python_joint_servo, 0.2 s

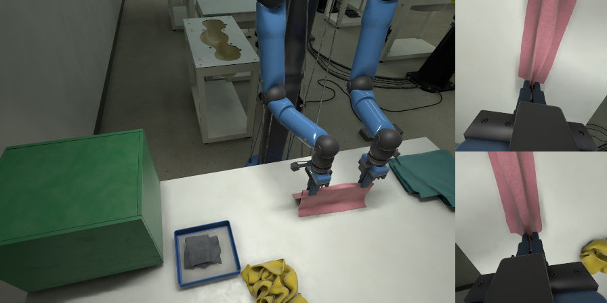R joints -12 10 88 -1 -93 -75, 511 -127 939, 9 0 -100, 100 -5 9, 8. L joints -16 13 83 -1 -92 -77, 518 93 934, 7 0 -100, -100 5 -7, 8. Torso joints 840. Base. Camera 966 -563 1731, -67 15 -73, 22 98 1
right.servo_j([-0.214, 0.181, 1.528, -0.023, -1.626, -1.311])
right.gripper.move(0.008)
left.servo_j([-0.283, 0.231, 1.448, -0.020, -1.607, -1.336])
left.gripper.move(0.008)
torso.move(0.840)
base.move(0.000, 0.000, 0.000)

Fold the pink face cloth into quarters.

right.servo_j([-0.211, 0.213, 1.528, -0.034, -1.626, -1.329])
right.gripper.move(0.006)
left.servo_j([-0.279, 0.250, 1.470, -0.029, -1.616, -1.328])
